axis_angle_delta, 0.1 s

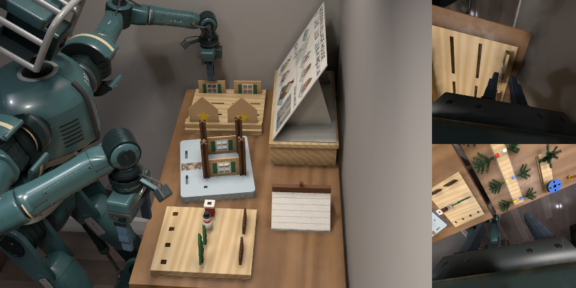R 423 -322 329, 0 0 -100, 0 -100 0, 84. L 235 673 93, -1 0 -100, -20 98 0, 24. Base. Camera 902 -1099 1202, -28 75 -60, 95 31 -6

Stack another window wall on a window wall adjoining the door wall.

right position: 0.0 0.0 0.0
left position: 0.2 -0.1 -0.7; rotation: 0.89 -0.41 -0.19 0.1
